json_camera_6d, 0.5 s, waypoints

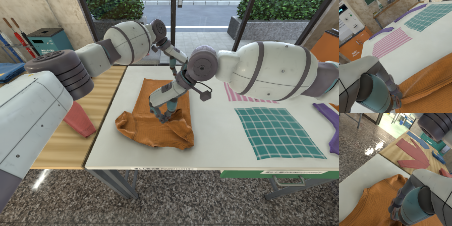R -23 20 523, -1 66 75, -100 -1 0, 0, tips 20 52 154, 30 61 154, 6 65 155. L 51 -220 768, 1 67 74, -100 0 1, 0, tips 21 -49 154, 30 -64 155, 6 -61 153. Base. Head 0 48. Camera 1275, 0 -67 -74
{"right": {"position": [-0.023, 0.020, 0.523], "rotation": [-0.002, 0.749, -0.663, -1.000, -0.006, -0.004], "gripper": 0.000, "thumb": [0.020, 0.052, 0.154], "index": [0.030, 0.061, 0.154], "middle": [0.006, 0.065, 0.155]}, "left": {"position": [0.051, -0.220, 0.768], "rotation": [-0.008, 0.744, -0.668, -1.000, 0.003, 0.014], "gripper": 0.000, "thumb": [0.021, -0.049, 0.154], "index": [0.030, -0.064, 0.155], "middle": [0.006, -0.061, 0.153]}, "base": [0.000, 0.000, 0.000], "head": [0.003, 0.838]}

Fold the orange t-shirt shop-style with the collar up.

{"right": {"position": [-0.029, 0.027, 0.529], "rotation": [-0.002, 0.751, -0.660, -1.000, -0.003, -0.001], "gripper": 0.000, "thumb": [0.026, 0.086, 0.138], "index": [0.028, 0.039, 0.144], "middle": [0.007, 0.053, 0.149]}, "left": {"position": [0.048, -0.217, 0.772], "rotation": [-0.008, 0.744, -0.668, -1.000, 0.002, 0.014], "gripper": 0.000, "thumb": [0.026, -0.084, 0.138], "index": [0.028, -0.040, 0.144], "middle": [0.007, -0.052, 0.149]}, "base": [0.000, 0.000, 0.000], "head": [0.003, 0.838]}
